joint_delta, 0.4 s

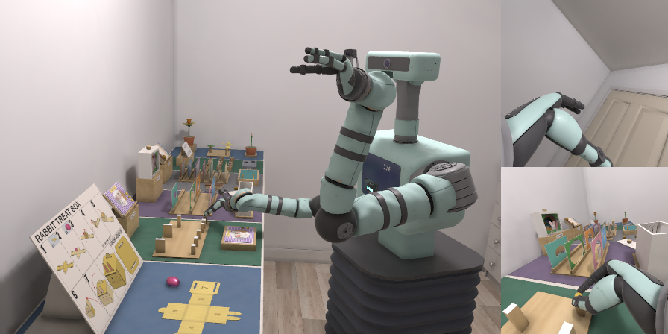R joints 3 29 18 91 -3 -69 146, 444 -621 48, 77 -27 -58, -34 -94 -1, 1, tips 12 29 105, 13 48 105, 6 37 57. L joints 78 14 22 122 10 -104 100, 490 315 676, 98 -17 9, -13 -94 -33, 81, tips 13 10 103, 18 -89 104, 3 -89 105. Torso joints 293. Base. Camera 838 1103 709, -30 -92 -26, -95 30 4

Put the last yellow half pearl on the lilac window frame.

R395438498669496435514499t500505499i501495498m500500499 L502501500499500499500500 B500500500
